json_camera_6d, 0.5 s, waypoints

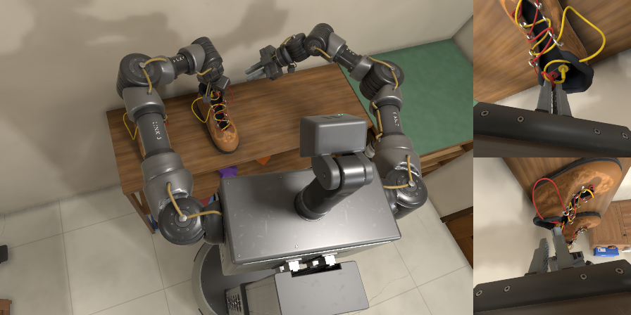R 49 -311 1170, -79 30 54, 23 95 -19, 14. L -77 -267 1213, 5 12 99, -89 -44 10, 4. Base. Camera 1196, 10 -42 -90
{"right": {"position": [0.049, -0.311, 1.170], "rotation": [0.570, 0.030, 0.821, 0.228, 0.954, -0.193], "gripper": 0.014}, "left": {"position": [-0.077, -0.267, 1.213], "rotation": [-0.448, 0.890, -0.088, -0.893, -0.440, 0.101], "gripper": 0.004}, "base": [0.000, 0.000, 0.000]}

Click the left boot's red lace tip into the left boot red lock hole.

{"right": {"position": [0.048, -0.311, 1.171], "rotation": [0.570, 0.030, 0.821, 0.228, 0.954, -0.193], "gripper": 0.014}, "left": {"position": [-0.079, -0.268, 1.218], "rotation": [-0.447, 0.890, -0.088, -0.893, -0.439, 0.104], "gripper": 0.000}, "base": [0.000, 0.000, 0.001]}
